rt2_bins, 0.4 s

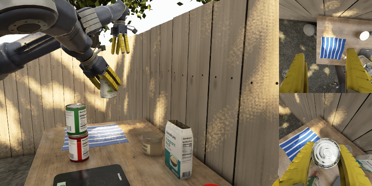R 535 254 282, 36 62 -69, 86 -50 0, 65. L 550 563 428, 0 0 -100, 51 -86 0, 110. Camera 667 -582 383, -1 99 -16, 100 1 0

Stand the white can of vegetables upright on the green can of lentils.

0 71 78 136 128 128 128 149 128 128 128 128 128 128 0
